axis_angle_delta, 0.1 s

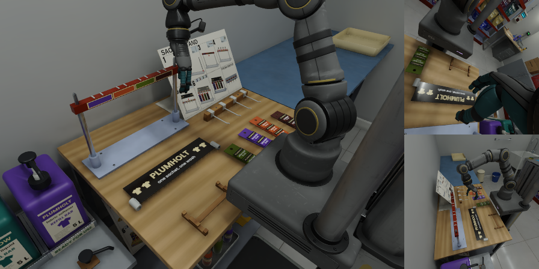R 442 81 279, 20 -4 -98, -81 55 -19, 52, tips 13 7 105, 18 72 106, 4 72 106. Base. Camera -43 551 628, 50 -59 -63, -74 -67 4

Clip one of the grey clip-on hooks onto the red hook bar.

position: 0.2 -0.5 -0.6; rotation: 0.15 -0.03 -0.99 12.7; gripper: 5.2; thumb: 0.0 0.0 0.0; index: 0.0 0.0 0.0; middle: 0.0 0.0 0.0
base: 0.0 0.0 0.0
